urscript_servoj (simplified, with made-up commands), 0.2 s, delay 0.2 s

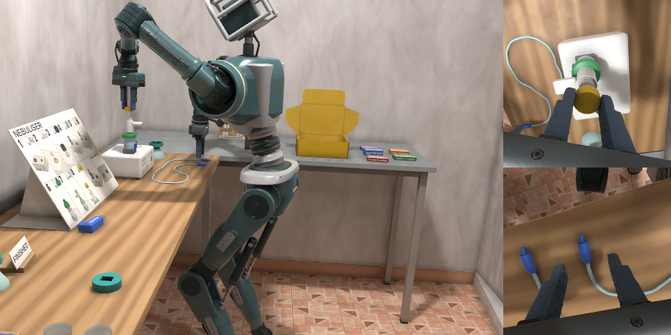R joints 99 43 -124 139 -107 67 84, 272 -154 55, 0 0 -100, -23 97 0, 46. L joints 134 24 -126 101 127 -71 142, 437 105 261, 1 0 -100, 99 -10 1, 27. Torso joints 383. Base. Camera -563 1671 522, 31 -92 -25, -94 -33 4
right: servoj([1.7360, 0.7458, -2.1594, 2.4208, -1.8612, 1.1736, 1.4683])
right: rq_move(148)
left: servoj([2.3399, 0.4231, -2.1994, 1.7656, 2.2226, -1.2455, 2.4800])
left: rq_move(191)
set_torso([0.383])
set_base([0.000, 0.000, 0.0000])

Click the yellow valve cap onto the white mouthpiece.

right: servoj([1.7365, 0.7448, -2.1587, 2.4199, -1.8595, 1.1737, 1.4663])
left: servoj([2.2786, 0.4129, -2.2281, 1.7990, 2.1611, -1.1675, 2.5165])
left: rq_move(255)
set_base([0.000, 0.000, 0.0002])
